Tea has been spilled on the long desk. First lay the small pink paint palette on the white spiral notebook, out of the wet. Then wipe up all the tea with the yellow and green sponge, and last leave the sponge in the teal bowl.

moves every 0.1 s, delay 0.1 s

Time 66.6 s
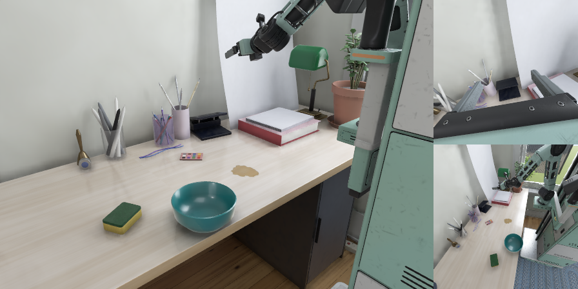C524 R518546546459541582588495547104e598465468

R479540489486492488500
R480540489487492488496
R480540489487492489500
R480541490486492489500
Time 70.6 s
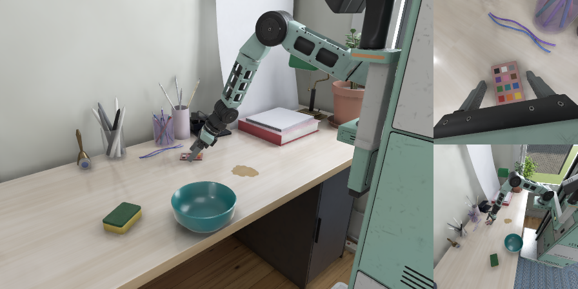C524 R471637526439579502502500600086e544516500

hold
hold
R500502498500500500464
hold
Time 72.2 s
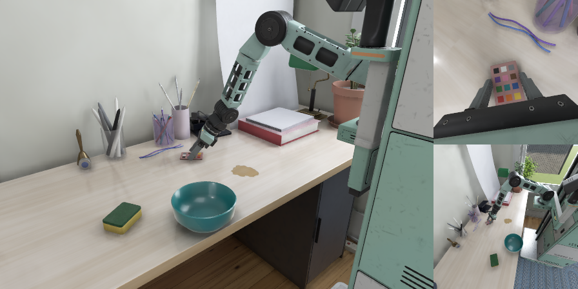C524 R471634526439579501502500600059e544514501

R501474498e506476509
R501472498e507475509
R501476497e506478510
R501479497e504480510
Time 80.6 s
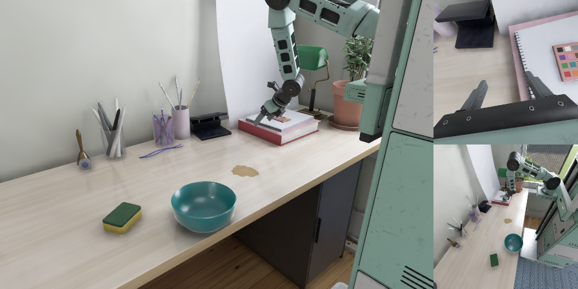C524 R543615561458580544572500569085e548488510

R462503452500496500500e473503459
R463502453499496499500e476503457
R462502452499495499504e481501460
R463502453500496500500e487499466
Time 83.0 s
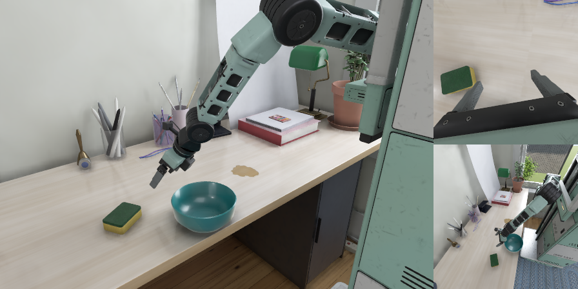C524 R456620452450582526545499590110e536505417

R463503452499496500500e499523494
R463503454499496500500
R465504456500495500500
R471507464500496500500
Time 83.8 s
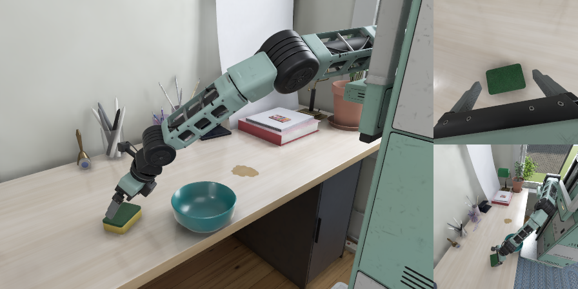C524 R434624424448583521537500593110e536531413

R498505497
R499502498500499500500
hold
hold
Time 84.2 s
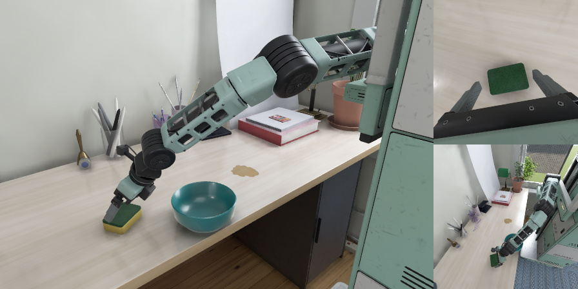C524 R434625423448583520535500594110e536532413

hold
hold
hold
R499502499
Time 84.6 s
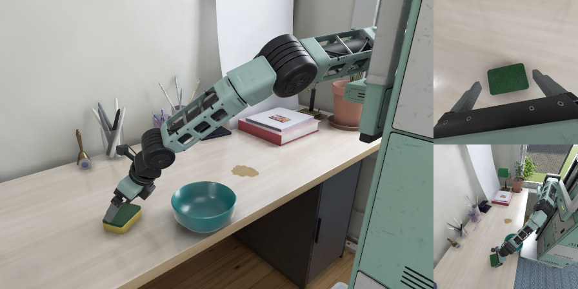C524 R434625423448583520535500594110e536532413

R499503499
hold
R499502499
hold
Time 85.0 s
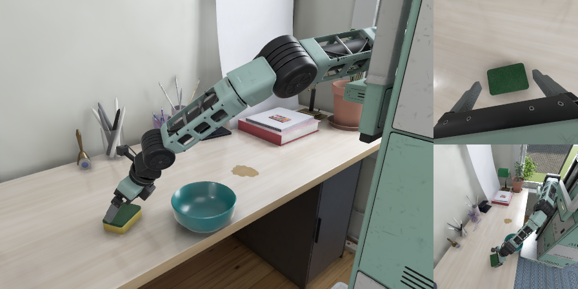C524 R434625423448583520535500594110e536532414

hold
R496508501
R494515502500501500500
R494520503
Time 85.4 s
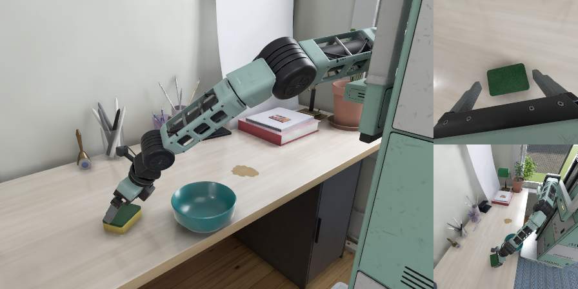C524 R433628424448583520536500593110e535535415

R496519501
R498516500
R498512499
R498508499
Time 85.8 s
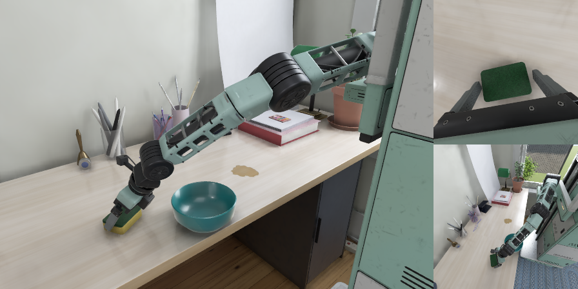C524 R432634425448583520536500593110e535542418

hold
hold
R499502498
hold
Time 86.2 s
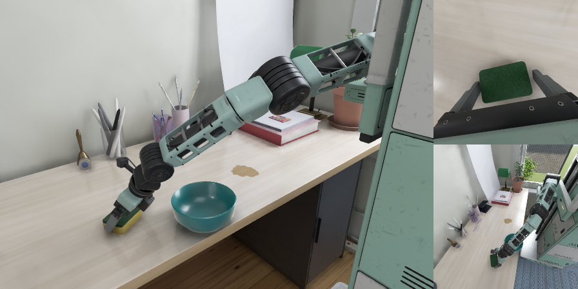C524 R432635425448583520536500593110e535543418

hold
hold
R498501499500500500466
hold
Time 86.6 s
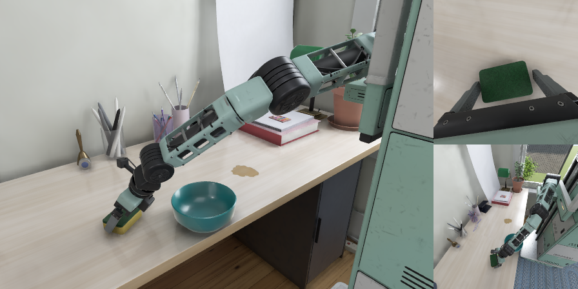C524 R432635425448583520536500593110e535543418

hold
hold
hold
hold
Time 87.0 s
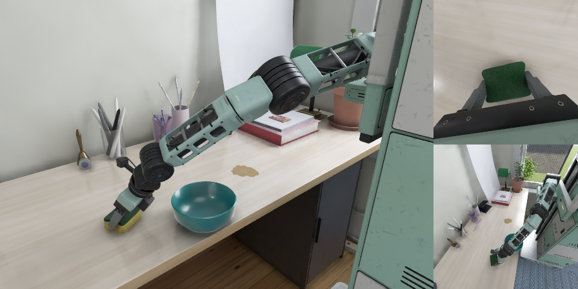C524 R432634425448583520536500593077e535543418

hold
hold
R502494502
R508487508
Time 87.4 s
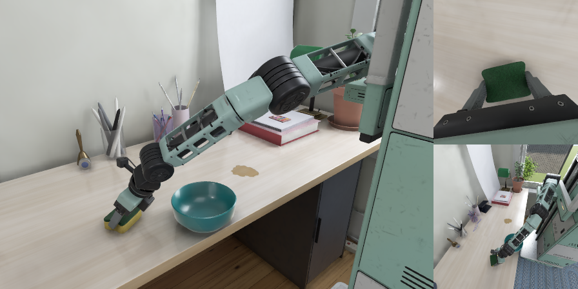C524 R432634425448583520536500593077e535542418

R518485519
R529492530500501500500
R536496538
R540499541501502499500
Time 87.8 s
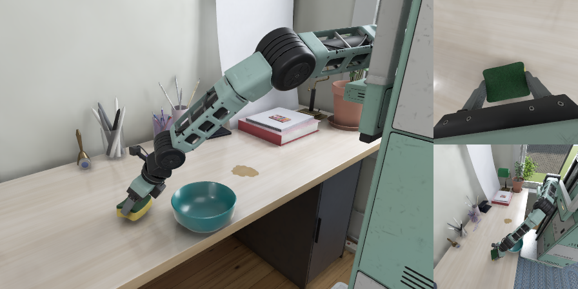C524 R442629436447583520537501593077e535524415

R541501542
R541502542
R540502542500501500500
R539502541500502500500
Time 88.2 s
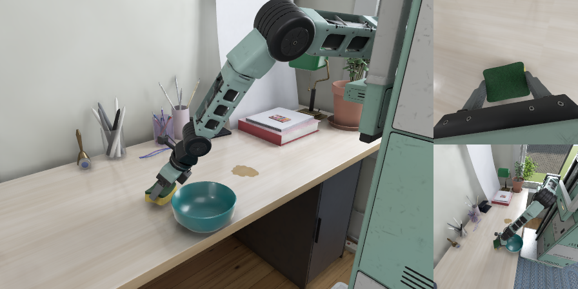C524 R458629454448583521538500592077e533511421

R540501542
R539501542e491478541
R540501542500501499500e491480545
R540501541500502499500e492484545
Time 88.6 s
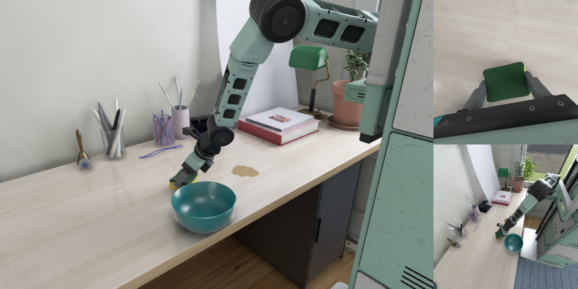C524 R475629471449583522540500592077e531504432

R539501541
R540501543500502500500
R540501542
R540501541
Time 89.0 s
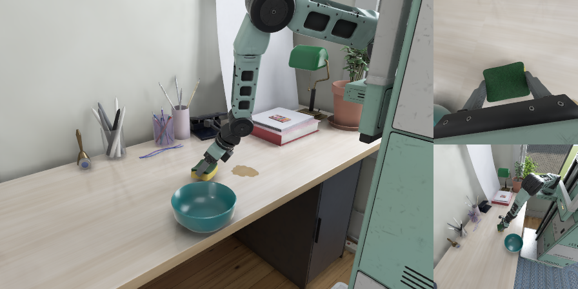C524 R490629488449583523542500591077e528500446

R538502540500501500500e496498547
R535503536500502500500e498500547
R527504528
R518505519
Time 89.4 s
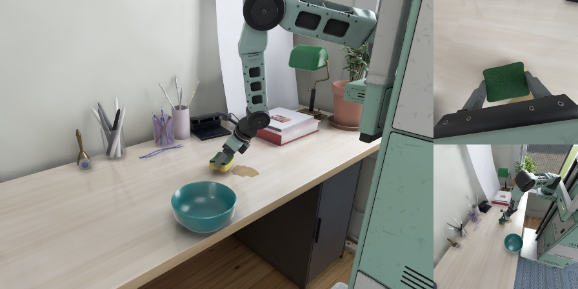C524 R504630503449583524543500590077e527501459

R509504509
hold
hold
hold
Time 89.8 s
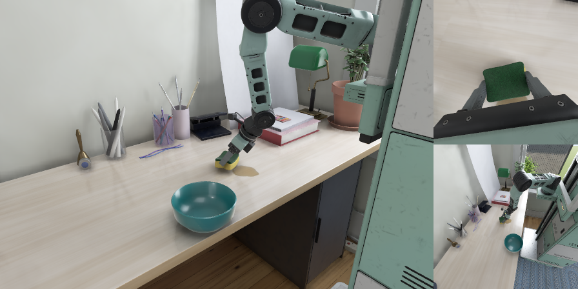C524 R507631506449583524543500590077e527502462

hold
hold
R500500498
hold
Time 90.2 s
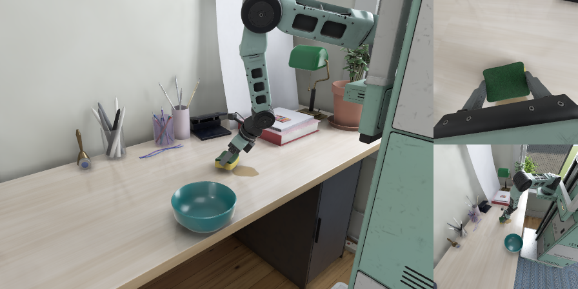C524 R507631506449583524543500590077e527502462

hold
hold
R499507498
R500514497
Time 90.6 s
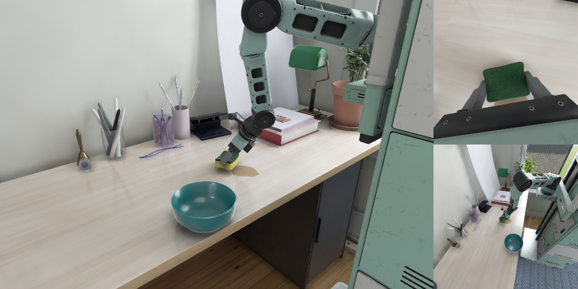C524 R507631505449583524543500590077e527503461

R505514495
R510509493
R514504491
R515503491
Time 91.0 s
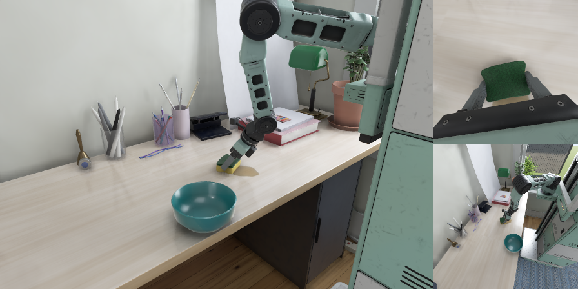C524 R509635504449583524543500590077e526507460

R516502491
R516502491
R516502491
R516502491
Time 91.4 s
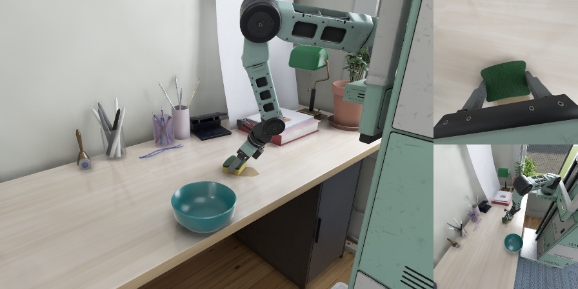C524 R516635501449583524543500590077e526508458

R515501491
R515501490e500503507
R515502490e499502507
R516502491e499504507
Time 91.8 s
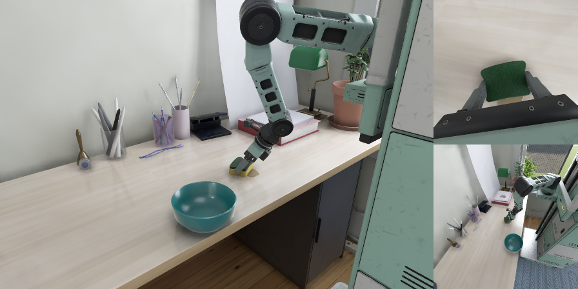C524 R521635498449583524543500590077e526509456

R516502491e499504506
R516502491e499504506
R515501491e499504505
R515501491e499504505
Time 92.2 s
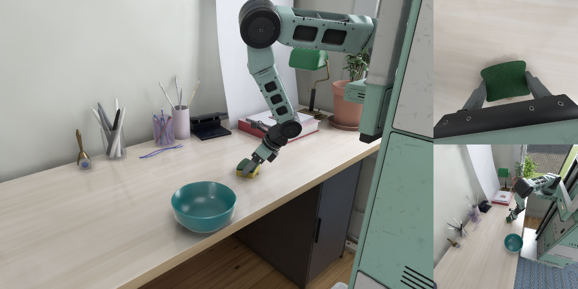C524 R527635495449583524543500590077e525512455

R516502491e498504505
R515502491e499506506
R515501491e499506506
R513501491e499505506
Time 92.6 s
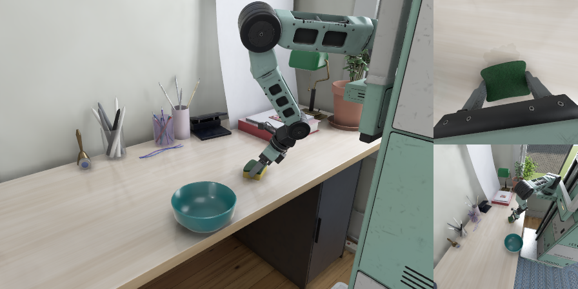C524 R533635493449583524543500590077e525513453

R509501494e499503507
Re499500508
hold
hold
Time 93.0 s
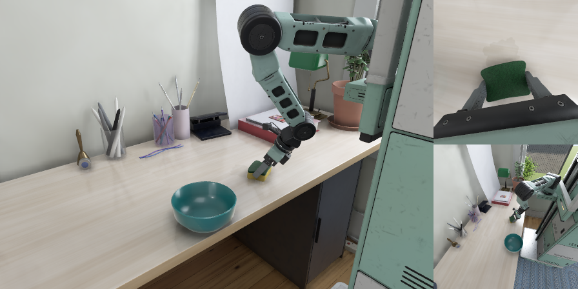C524 R536635491449583524543500590077e525515452

R498492496
R496482493
R489469486501498500500
R484462479501495499500e513445492
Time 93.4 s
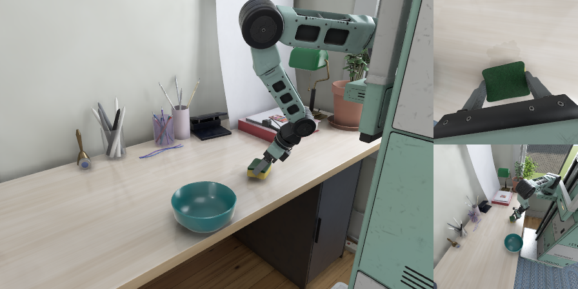C524 R535630490450583524543500590077e525511451

R477462469500492499500e518443486
R471468461499490499500e522450472
R467477456499487498500e523462469
R465484453500486498500e521468477
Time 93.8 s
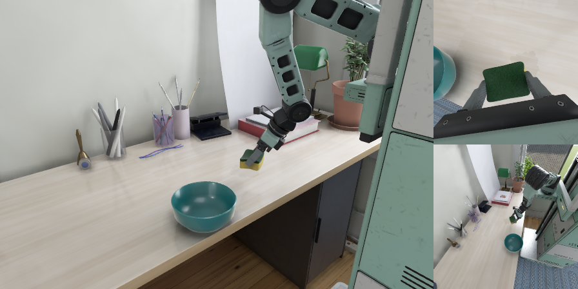C524 R525616477448584518532500595077e533491440

R464487452500485498500e518473486
R465489451500485499500e517479483
R465489452500484499500e516482486
R466490452500485498500
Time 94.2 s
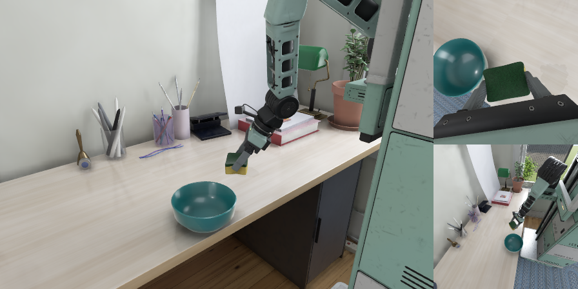C524 R509610456448585505509500600077e543479425

R465490453500485498500
R466493453500484498500
R467500455500484498500
R471509459500484498500
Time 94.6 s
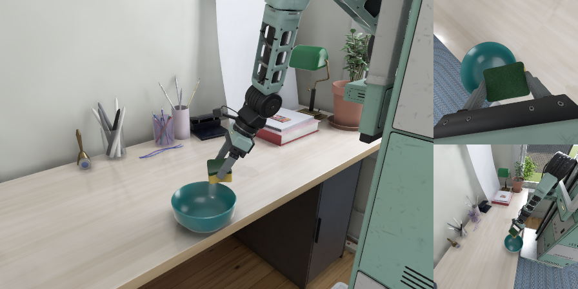C524 R496607437450587494487500599077e547476423

R478517468500487499500e488514505
R485520477500489499500e488516504
R492518487500493499500e490513506
R496513493500496500500e492507509
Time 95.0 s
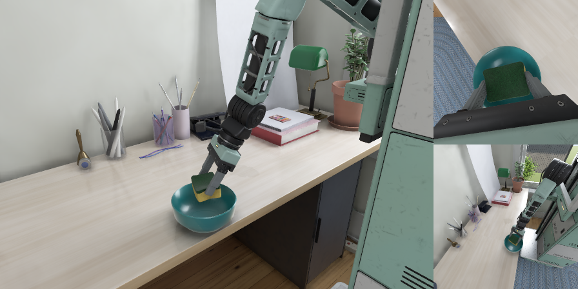C524 R489613428453588487473500596077e544481422

R498507496500498500500e494502510
R499504497
hold
R500502498
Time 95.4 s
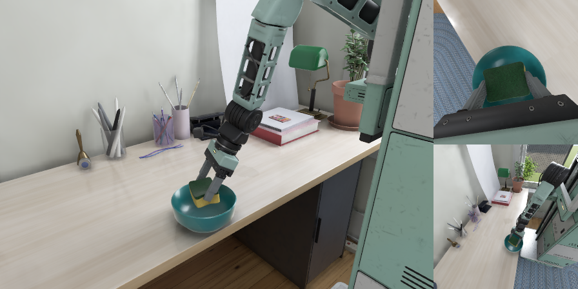C524 R488615427454588486470500595077e542485422

hold
hold
R500501499
hold
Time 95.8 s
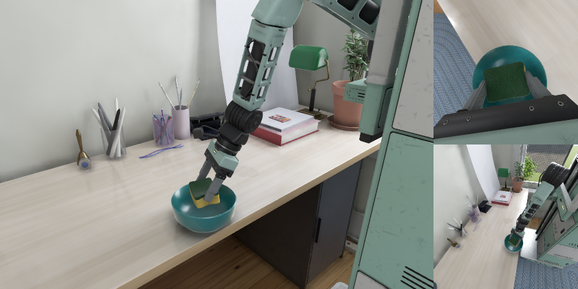C524 R488615427454588486470500595077e542485422

hold
R501501499
hold
hold
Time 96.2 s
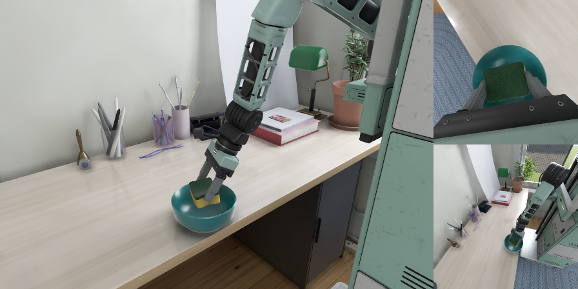C524 R489615427454588486470500595077e542485422

hold
R498509500
R497517501
R497524501
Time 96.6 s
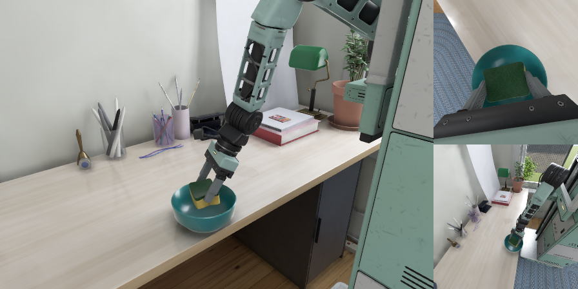C524 R488618427454588486470500595077e540488421

R498526500
R499527499
R499524499
R499521499
